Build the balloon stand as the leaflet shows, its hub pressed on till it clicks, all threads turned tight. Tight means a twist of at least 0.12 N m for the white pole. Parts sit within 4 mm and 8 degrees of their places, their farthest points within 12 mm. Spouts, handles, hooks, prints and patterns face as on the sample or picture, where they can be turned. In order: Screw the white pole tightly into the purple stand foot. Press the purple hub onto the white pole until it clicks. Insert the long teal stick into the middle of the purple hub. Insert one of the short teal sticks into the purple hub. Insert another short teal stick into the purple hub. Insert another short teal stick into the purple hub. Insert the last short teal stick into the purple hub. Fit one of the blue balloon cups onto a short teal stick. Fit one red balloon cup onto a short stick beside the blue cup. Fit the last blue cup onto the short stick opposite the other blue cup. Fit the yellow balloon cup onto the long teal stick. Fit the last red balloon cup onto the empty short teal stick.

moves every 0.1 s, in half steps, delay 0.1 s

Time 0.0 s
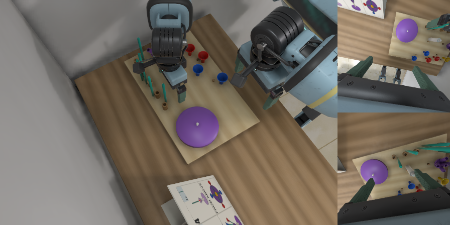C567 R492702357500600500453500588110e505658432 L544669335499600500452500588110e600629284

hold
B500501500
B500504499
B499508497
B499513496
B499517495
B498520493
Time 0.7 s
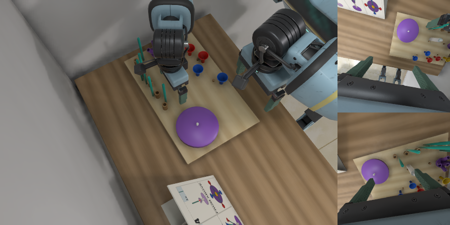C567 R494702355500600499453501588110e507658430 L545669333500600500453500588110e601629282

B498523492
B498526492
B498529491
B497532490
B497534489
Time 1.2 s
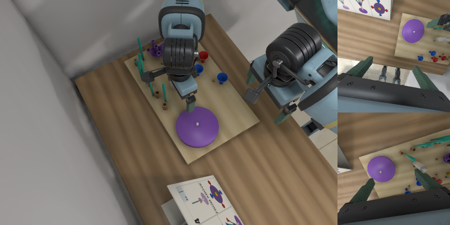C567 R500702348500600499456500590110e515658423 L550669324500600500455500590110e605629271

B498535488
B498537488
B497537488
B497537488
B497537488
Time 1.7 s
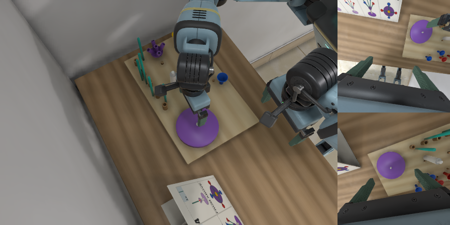C567 R509702336500600500460500592110e530658409 L558669309500600500460500592110e611629253

B497537488
B497536489
B498534489
B498532490
B498530490
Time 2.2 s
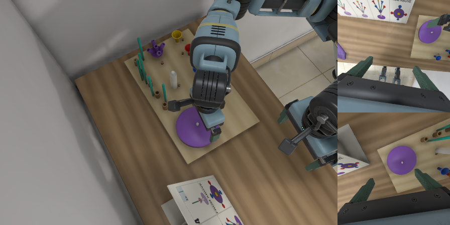C567 R517702324500600500464500593110e540658396 L565669296499600500464500593110e615629237

B498527491
B498524492
B498520494
B498516495
B499513496
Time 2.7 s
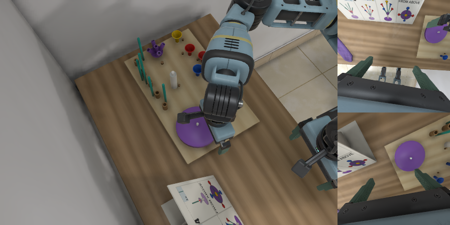C567 R522702316500600500467500594110e547658388 L569669286499600500467500594110e617629227

B499510497
B500506498
hold
hold
hold
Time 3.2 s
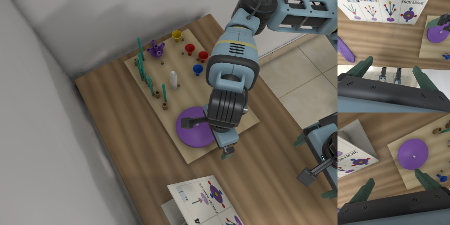C567 R523702314500600500468500595110e549658386 L570669284499600500468500595110e617629225

hold
hold
hold
hold
R485494518500500500460 L498512512501506504460
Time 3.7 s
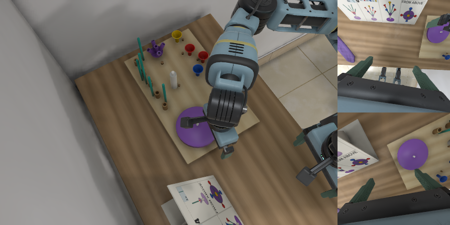C567 R523702314500600500468500595110e549658387 L570669284500600500468500595110e617629225

R469490538500500500460 L496526522502512511460
R457494562500500500460 L500542536504518515460
R452502583500500500460 L504552547505524519461
R454512596500500500469 L507558554506526523500
R459518599 L507558556506526523500e490514500
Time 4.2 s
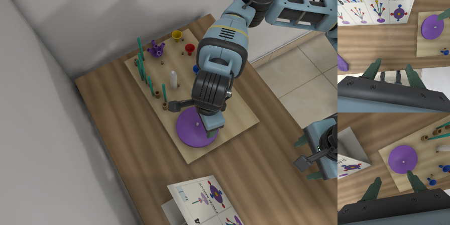C567 R513702330500600499468501595070e549660399 L571680293487599504484494598053e615634224

R461520599 L507560558507526521500
R459520599e512510561 L506562562504528523500
R458518596e515506555 L503560565504526523500
R456516596 L501562569507526521500
R456518596 L496564572507528521500
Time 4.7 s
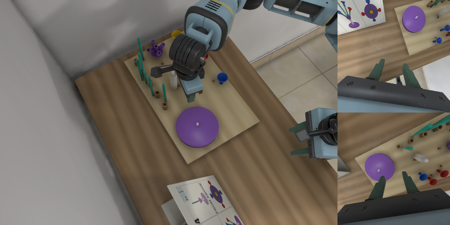C567 R503706354500600499468501595046e552663413 L572695308469594513508489599050e610637227

R457516588 L491564578506528523500
R465516567 L483564578507526521500e459526552
R477514543 L477562579507524521500e458534556
R489508520 L467560578505524521500e458546558
L455556576505522519500e463550555
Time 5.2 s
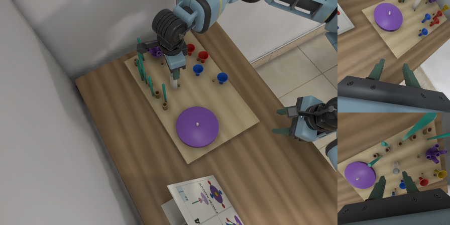C567 R493710375500600499468501595046e554666421 L569712330456585528536488593050e599645240

L442548569505520519500e470550550
L431544562505520517500e475552540
R500500500 L418536545505518517500e483542532
L406526527503516517500
L403516500504516515500
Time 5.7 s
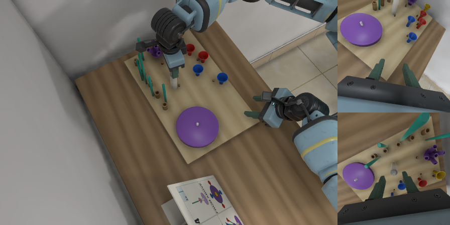C567 R493711376500600499468500595046e554666421 L550726349449575542557493582050e590660254

L402506478504516513500
L407498450504514513500e505502472
L417494436504512513500
L431490426502510511500
L446492422503510509500e513490456
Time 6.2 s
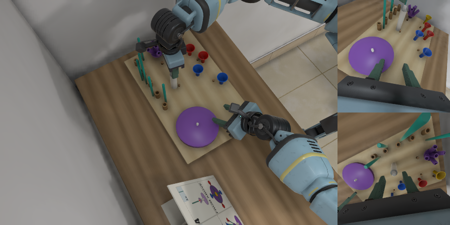C567 R493711376500600499468500595046e554666421 L528728340447568551568497573050e591662249

L464498435503508509500e512492463
L481504456e508496477
L491504478
hold
hold
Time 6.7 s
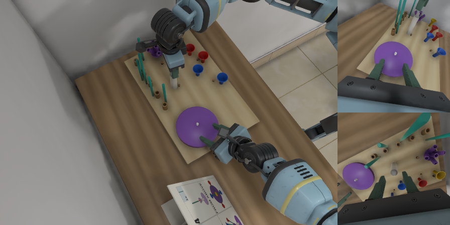C567 R493711376500600499468500595046e554665421 L520727326447564555572500569050e593661241

hold
R500516500500502500500
R500534500
R502546502
R502550502
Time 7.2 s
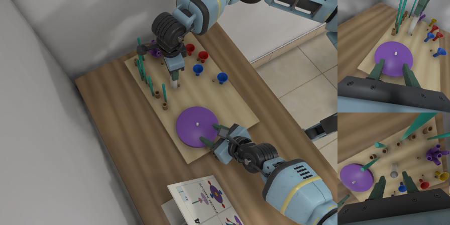C567 R493716376500600499469500595046e554667422 L519727326447564555572500570050e593661241

R500544500500500502500
R500532498
R500518500
hold
hold
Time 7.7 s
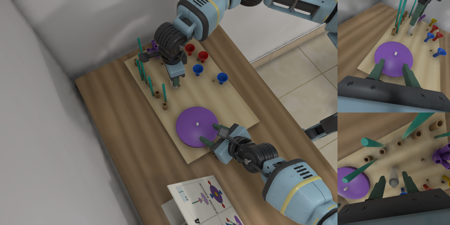C567 R493725376499600499469500595046e555671423 L519727326447564555572500570050e593661241

R500498500500500500472
hold
hold
hold
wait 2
R500496498500500500496 L500504500
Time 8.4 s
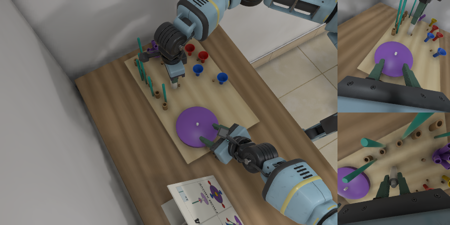C567 R493725376499600499469500595022e555671423 L519727326447564555572500570050e593661241

R501480496500498500500 L502520502500502502500
R504462490500496500500 L504536503
R515456470500488500500 L504536503500502500500
R527456446500478500500 L502528500
R533464424500472500500 L500524500
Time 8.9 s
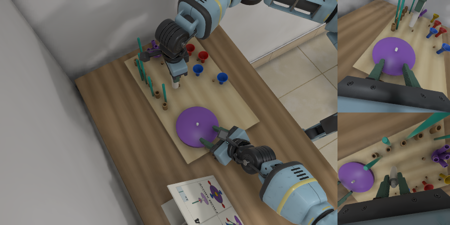C567 R495717371499600499462500593022e554669422 L520733327447564556573501568050e593666241

R533478412500472498500 L500530500
R534488406500470498500
R535492409500468500500
R536494415500468500500e487486453 L500532500
R537496423500470500500
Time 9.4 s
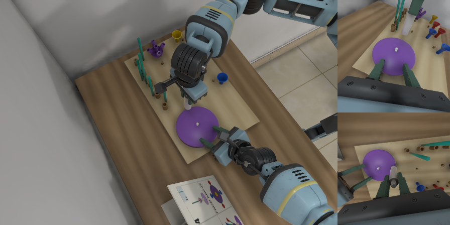C567 R507711345499600500435500576022e550665408 L520733326446562557573501568050e593668240

R528500440500476498500
R517504460500484498500
R507506481
R499504494498498500500
hold
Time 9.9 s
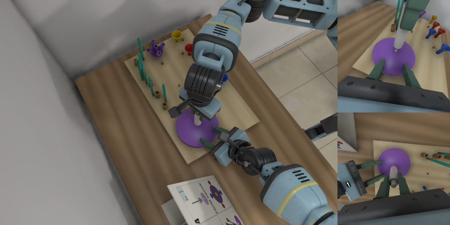C567 R512711335499600500426500567022e549664402 L520733326446562557573501568050e593669240

hold
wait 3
R492504501
hold
hold
hold
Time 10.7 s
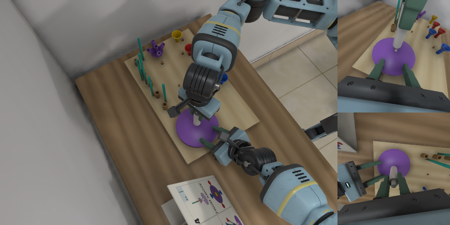C567 R511711335499600499426500567022e549665402 L520733327446562557573501568050e593669240

R500510502
R501518504
R499520504
R496518501500500500500
R496518499
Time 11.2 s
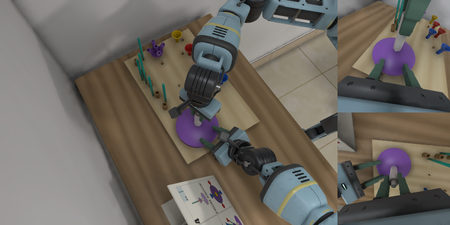C567 R512714336499600499426500567022e549666403 L520733327446562557573501568050e593669240

R496518499
hold
hold
hold
R498506502500544500500
R498506502500590500500
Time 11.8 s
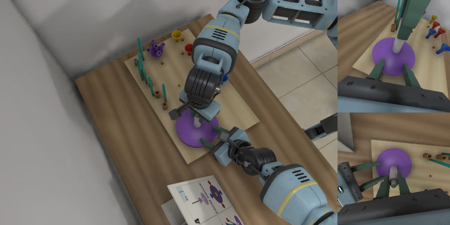C567 R512717336499600499426500567022e549667403 L520733327446562557573501568050e593669240

R498506502500606500500e502494502
R498506502498608500500
R498506500498610500500
R498506500498608500500
R498506500498608500500e500494500
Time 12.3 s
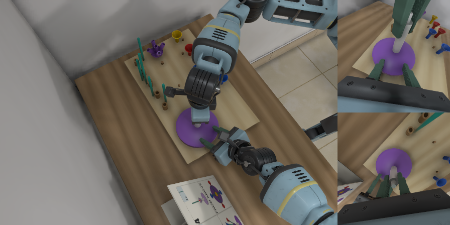C567 R512717336499600500521500598022e549666403 L520733327446562557573501568050e593668240

R498506500498608500500
R498506500498608500500
R498506500498606500500
R498506500498608500500e500492500
R496506499498610500500
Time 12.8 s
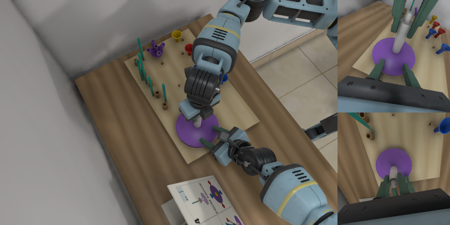C567 R512717336499600500590500544022e549665403 L520733327446562557573501568050e593669240

R496506499498608502500
R496506499498608502500
R496506499498608502500e500494502
R496506499498608502500
R496506499498608502500
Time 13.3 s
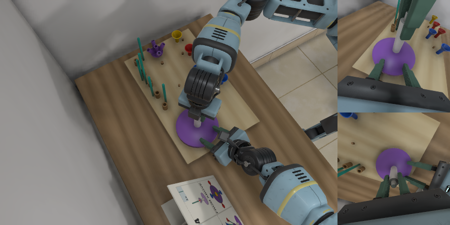C567 R512717336500600500578500437022e549663403 L520733327446562557573501568050e593668240

R496506499500608500500e502490500 Le496506510
R496506499500606500500
R496506499500606500500
R496506499498608500500
R496506499498608502500e502488500
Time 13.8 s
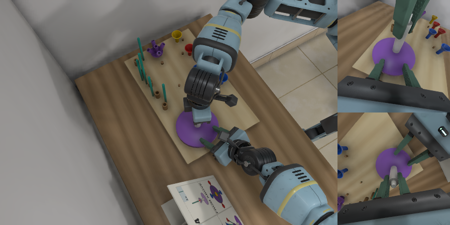C567 R512717336500600500498500400022e549661403 L520733327446562557573501568050e593668240

R496506499500608500500
R496506499500610500500
R496506499498608500500
R496506499498606500500
R496506499500608500500
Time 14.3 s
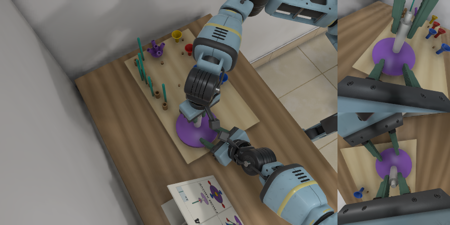C567 R512717336500600500414499450022e550659403 L520733327446562557573501568050e593668240

R496506499498600500500e502488498
R496506501498562502500
hold
R496506499500504500500
hold
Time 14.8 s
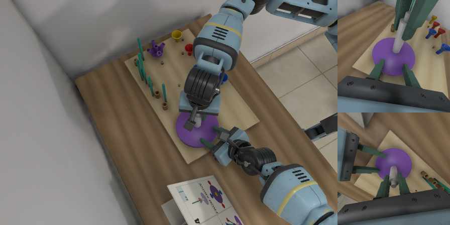C567 R512717336499600500401499515022e550657402 L520733327446562557573501568050e593668240

hold
R498506502500498500516
hold
hold
R494502499
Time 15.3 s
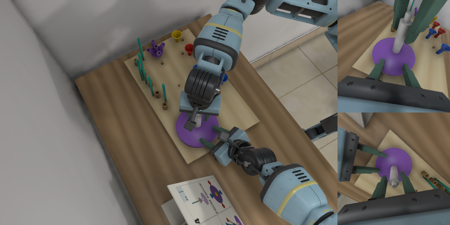C567 R512717336499600500401499515038e550657402 L520733327446562557573501568050e593668240

R494502499500498500500
R496500499500488500500
R498498502500470498500
R496500501500438498500
R496502501500408500500
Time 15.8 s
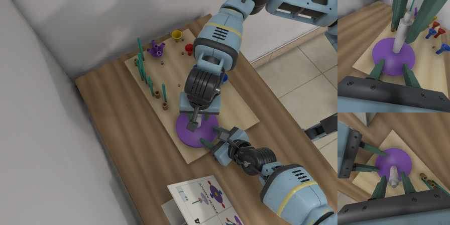C567 R512717336500600500400500498038e550658402 L520733327446562557573501568050e593668240

R496504501500398500500
R496504499500394500500
R496504499500394498500
R498502500500394498500e500502500
R496502499500394500500
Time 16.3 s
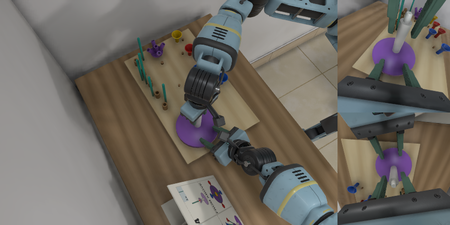C567 R512717336500600500438500422038e549661403 L520733327446562557573501568050e593668240

R496502499500394500500
R496504501500396500500
R496504501500396500500
R496502499500394500500
R496504499500394500500e500504502
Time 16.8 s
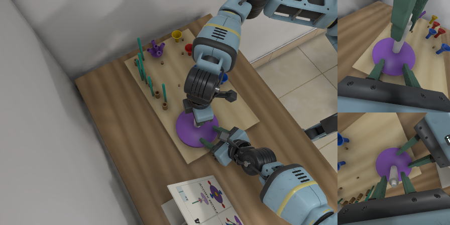C567 R512717336500600500533500406038e549663403 L520733327446562557573501568050e593668240

R496502501500394500500
R498502502500394500500
R498504502502394498500
R496504499502396498500
R494502499500394500500e500500500
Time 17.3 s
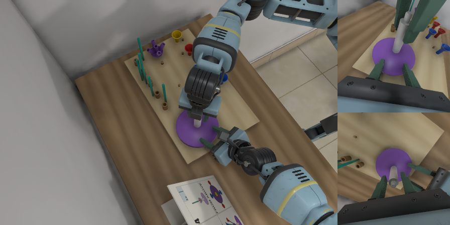C567 R512717336500600500599500488038e549665403 L520733327446562557573501568050e593668240

R496502499500394500500
R496502499500394500500
R498504500500394498500
R496504501500394498500
R496504501500394500500
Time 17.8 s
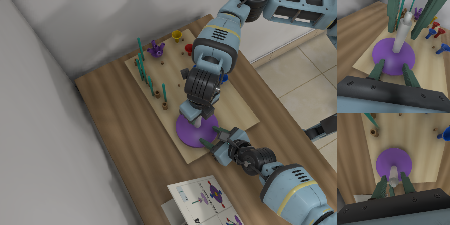C567 R512717336500600500563500577038e549666403 L520733327446562557573501568050e593668240

R496502501500394500500e500496500
R496502499500394498500
R496502499500394500500
R496504501500394500500
R496502501500394500500
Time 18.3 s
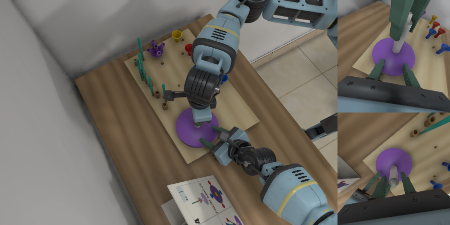C567 R512717336499600499468500595038e549667404 L520733327446562557573501568050e593668240

R498504500502402500500
R498504500502440500500
R496502499500480498500
hold
R496502501500500500480
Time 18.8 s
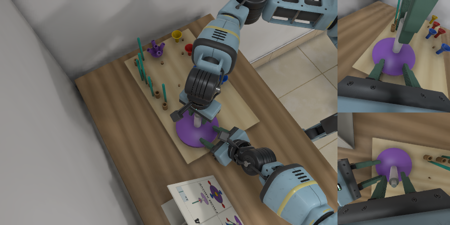C567 R512717336500600500421500562038e548668403 L520733327446562557573501568050e593668240

hold
hold
hold
R496504499500508500500
R496504499500546500496
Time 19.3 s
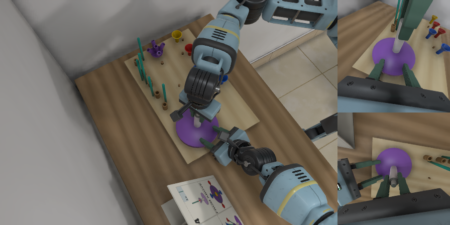C567 R512717336500600500422500562022e549668403 L520733327446562557573501568050e593668240

R496504499500588500500e500490498
R496504499500606500500
R496504499500608500500
R496504501500606500500
R496504501500608500500
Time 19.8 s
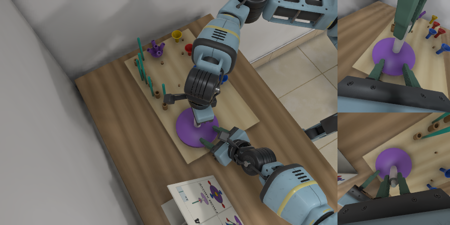C567 R512717336500600500496500600022e549667403 L520733327446562557573501568050e593668240

R496504501500610500500e502492502
R496504501500610500500
R496504501500608500500
R496504501500608500500
R496504501500608502500
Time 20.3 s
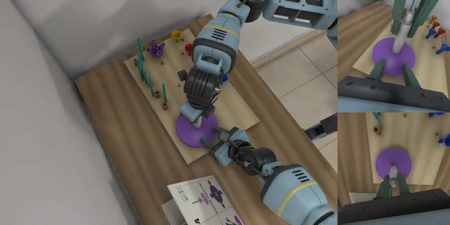C567 R512717336500600500578500563022e549666403 L520733327446562557573501568050e593668240

R496504501500608502500e502490502
R496504501500608500500
R496504501500608500500
R498506502500610500500
R498506502500608500500e500492502
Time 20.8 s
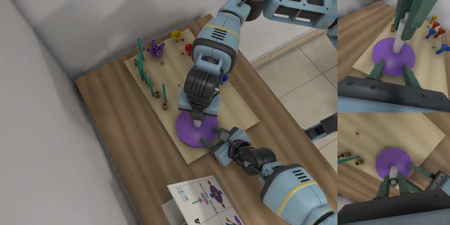C567 R512717336500600500594500465022e549664403 L520733327446562557573501568050e593668240

R498506502500608500500
R498506502500608500500
R498506502500608500500
R498506502500608500500e502488498
R498506500500610500500
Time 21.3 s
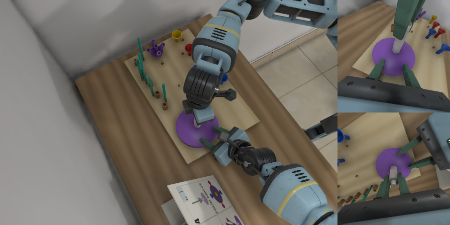C567 R512717336500600500519500402022e549663403 L520733327446562557573501568050e593668240

R498506500500610500500
R498506500500608500500
R498506500500608500500
R498506500500608500500
R498506500500606500500e502488498
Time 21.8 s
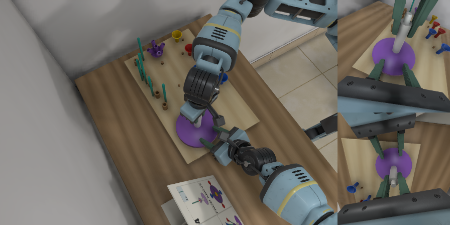C567 R512717336500600499424500435022e550660403 L520733327446562557573501568050e593668240

R498506500500608500500
R498506500500602500500
R496506499500562500500
hold
hold
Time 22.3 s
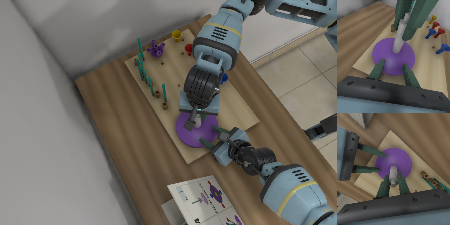C567 R512717336500600500402500518022e550658403 L520733327446562557573501568050e593668240

hold
R496506499500500500516
hold
hold
hold
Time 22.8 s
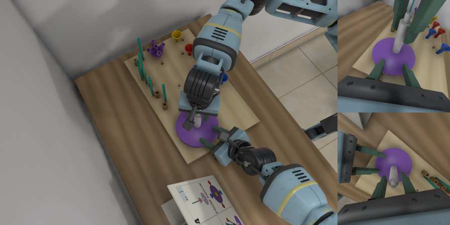C567 R512717336500600500402500519038e550658402 L520733327446562557573501568050e593668240

R498502500500492500500
R498502500500478500500
R496502501500454500500
R496502501500422500500
R496502499500400498500e500502500
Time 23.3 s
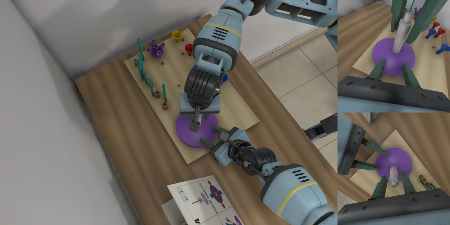C567 R512717336499600499401499483038e550659403 L520733327446562557573501568050e593668240

R496502499502394498500
R496502499500394500500
R496504501500394500500
R496502501500394500500
R496502499500394500500
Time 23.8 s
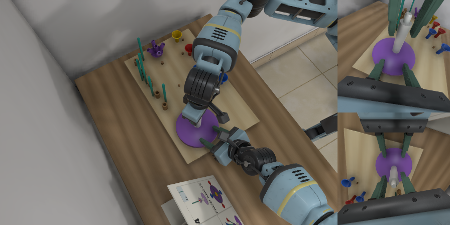C567 R512717336500600500453500412038e549661403 L520733327446562557573501568050e593668240

R496504499500394500500
R498504500500394500500e500500500
R496502501500392500500
R496502501500394500500
R496504501502396498500
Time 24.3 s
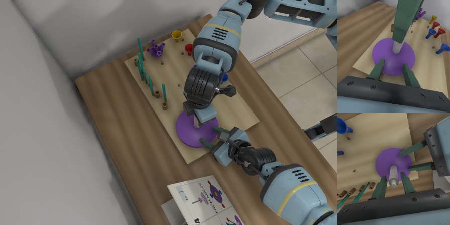C567 R512717336499600499550500414038e549662403 L520733327446562557573501568050e593668240

R496502499502394498500
R498502498500394500500
R498504500500392500500
R496502501500394498500e500500500
R496502501500394498500
